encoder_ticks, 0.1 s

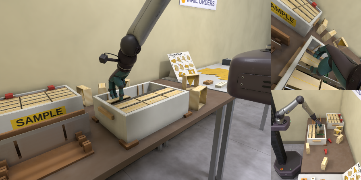R joints 2 55 27 100 81 -25 -77, 571 163 909, -12 4 -99, 99 -3 -12, 35, tips 15 20 124, 24 70 126, 6 71 125, -10 43 56, -22 42 51. Torso joints 797. Base. Camera 20 496 1145, 75 -59 -31, -63 -78 -5
2072,2671,2357,3183,2968,1760,1177,35,15,20,124,24,70,126,6,71,125,-10,43,56,-22,42,51,797,0,0,2048

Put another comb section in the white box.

2073,2670,2357,3184,2972,1760,1173,39,15,17,124,24,73,126,6,74,125,-10,44,55,-22,42,51,797,0,0,2048
